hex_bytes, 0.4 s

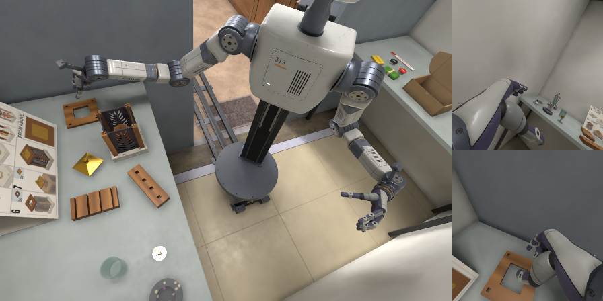R -542 745 700, -44 86 -26, -49 2 87, 32, tips 15 14 124, 15 79 125, 6 44 74, -10 40 66, -22 39 60. L 505 678 222, -98 19 -6, 2 40 92, 96, tips 15 12 123, 21 -106 124, 4 -106 125, -13 -107 122, -28 -104 102. Base. Camera 855, 10 85 52, 99 -12 0

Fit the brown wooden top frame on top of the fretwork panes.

72F9159947A87BF86BAA4800800800800800800800800800800800800800800800800800800800800800000800800800800800800800800800800800800800800800800800800
